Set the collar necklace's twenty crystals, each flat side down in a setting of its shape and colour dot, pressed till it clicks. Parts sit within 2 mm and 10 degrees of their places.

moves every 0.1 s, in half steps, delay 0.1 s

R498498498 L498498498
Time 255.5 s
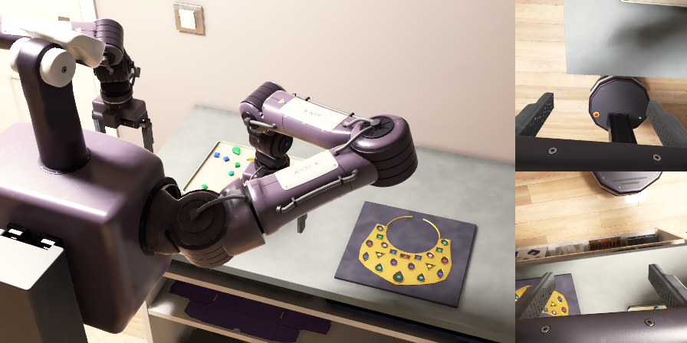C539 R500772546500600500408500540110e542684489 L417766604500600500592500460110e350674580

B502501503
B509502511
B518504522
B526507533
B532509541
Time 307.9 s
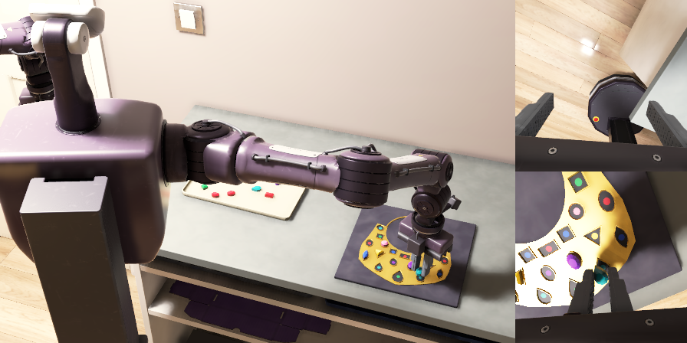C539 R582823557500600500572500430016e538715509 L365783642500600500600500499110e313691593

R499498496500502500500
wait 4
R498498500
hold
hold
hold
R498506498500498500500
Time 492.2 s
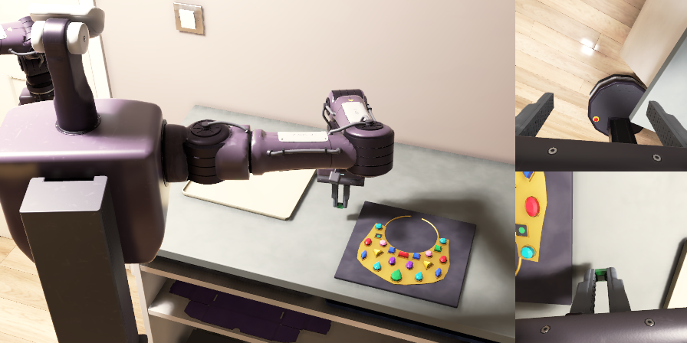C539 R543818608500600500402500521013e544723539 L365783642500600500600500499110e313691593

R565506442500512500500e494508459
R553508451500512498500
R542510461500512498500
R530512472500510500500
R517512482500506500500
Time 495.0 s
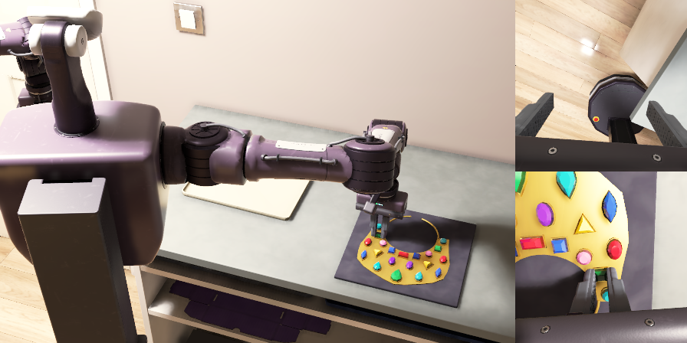C539 R563826591500600500407500537013e544723528 L365783642500600500600500500110e313692593

hold
R498510498
R498502498
R498496498
R498492498
hold
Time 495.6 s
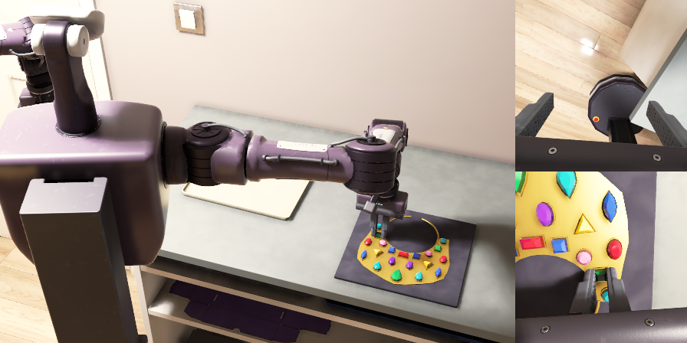C539 R563826591500600500407500537013e543723528 L365783642500600500600500499110e313692593

hold
hold
hold
hold
R498500498
R498502498500500498510
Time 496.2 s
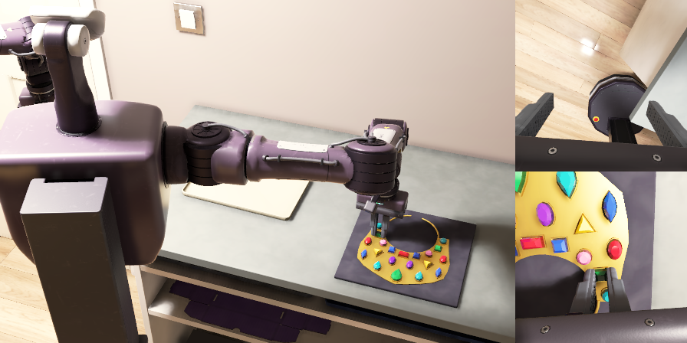C539 R563826591499600500407499537013e543723527 L365783642500600500600500500110e313692593

R498500498500500498505
hold
hold
hold
hold
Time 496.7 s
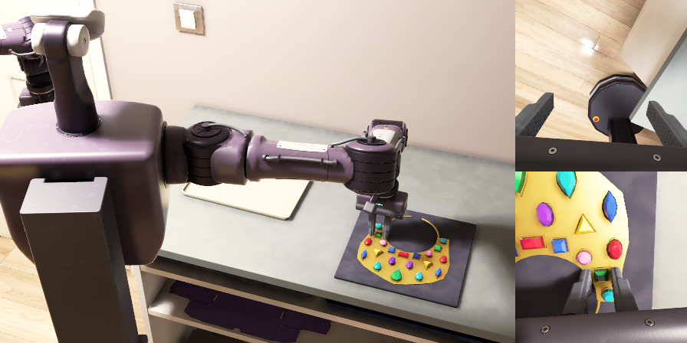C539 R563826591500600500407500537022e543723527 L365783642500600500600500500110e313692593

R498496498
R498486498
R497474495
R497464490
R497456479500500500540e493506475
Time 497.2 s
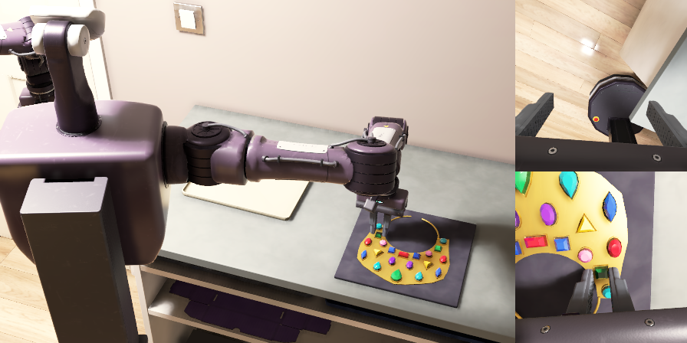C539 R563824591500600500407500537018e543723526 L365783642500600500600500499110e313692593

R495448465500500500540e491502460
R493440452500500500540e486484454 Le505496505
R492434440500500500540e481466447 Le506496503
R493432432500500502540e476454442
R495438437500500502540e474448452
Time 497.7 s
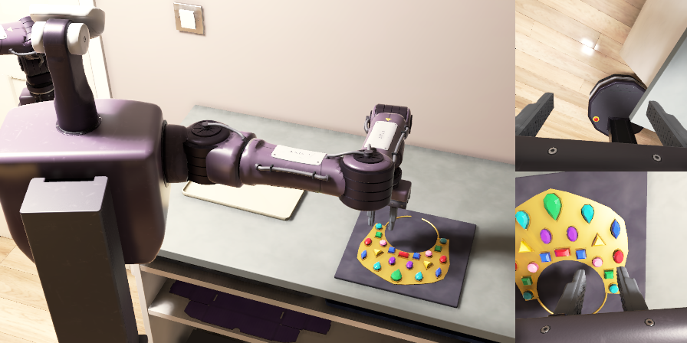C539 R562809580500600500407500537043e539719513 L365783642500600500600500500110e313691593

R493450449500498500540e476448466
R495464463498500500538e483458479
R497476475e487464490
R498488488500500500500e493480495
Re498496498
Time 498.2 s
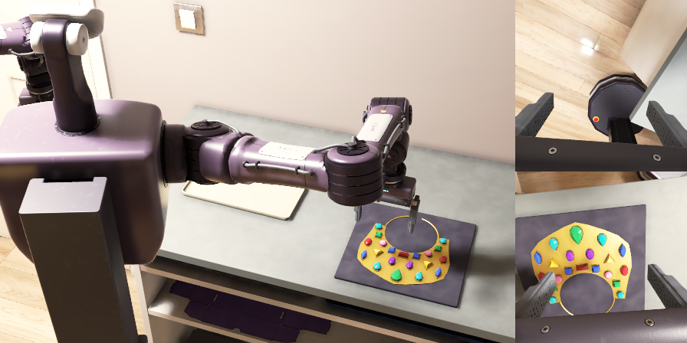C539 R561797568500600500407500537110e533707503 L365783642500600500600500500110e313691593

hold
hold
hold
hold
hold
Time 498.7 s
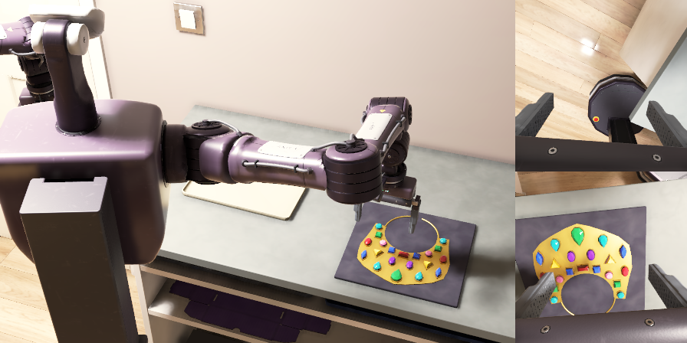C539 R561796568500600500407500536110e533706503 L365783642500600500600500499110e313691593

hold
hold
hold
hold
hold
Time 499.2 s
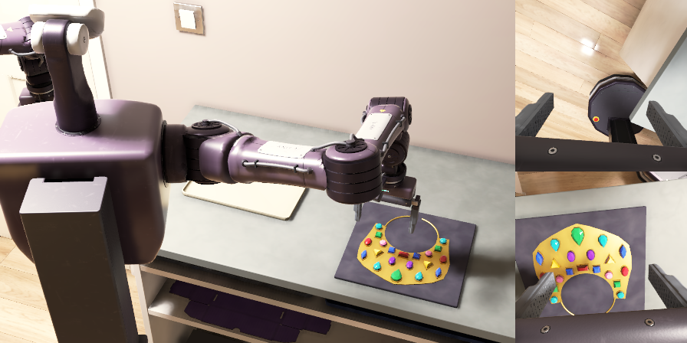C539 R561796568500600500407500536110e533706503 L365783642500600500600500499110e313691593

done
